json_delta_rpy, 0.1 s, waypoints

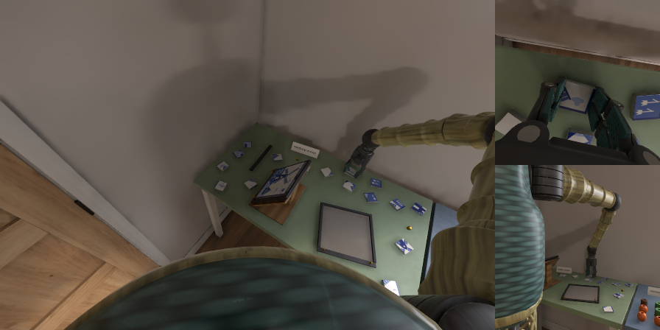R 725 -653 20, 0 0 -100, -77 -63 0, 49. Camera 127 -11 882, 63 -8 -77, -12 -99 0

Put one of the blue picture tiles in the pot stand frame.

{"arm": {"position": {"x": 0.2, "y": 0.1, "z": 5.8}, "rotation": {"roll": -0.1, "pitch": -0.1, "yaw": -0.2}, "grip": 0.39}}
